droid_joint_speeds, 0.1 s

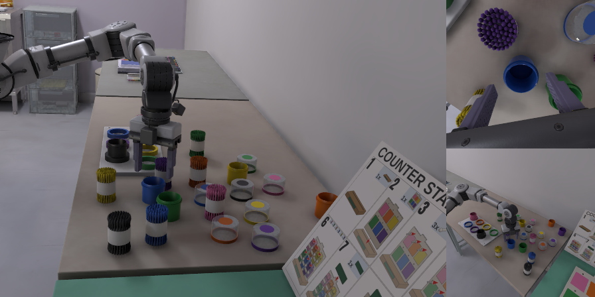R joints -10 106 91 105 74 85 37, 594 -332 82, -1 0 -100, 76 -65 -1, 71. Torso joints 546. Base. Camera 327 -1337 544, 37 86 -36, 93 -37 8

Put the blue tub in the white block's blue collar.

[0.02, -0.01, 0.01, -0.01, 0.01, 0.00, -0.01, 0.35, 0.000, 0.000, 0.000, 0.00]
